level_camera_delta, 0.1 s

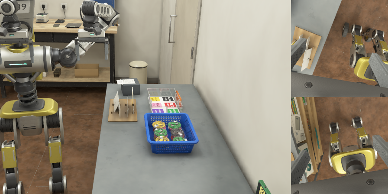R -505 385 1174, 0 100 0, -97 0 -24, 110. L -219 397 1289, 0 100 0, -97 0 -24, 110. Base. Camera 805, 1 41 91, 100 -4 0

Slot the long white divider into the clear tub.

R501501500 L501500500 B499500556
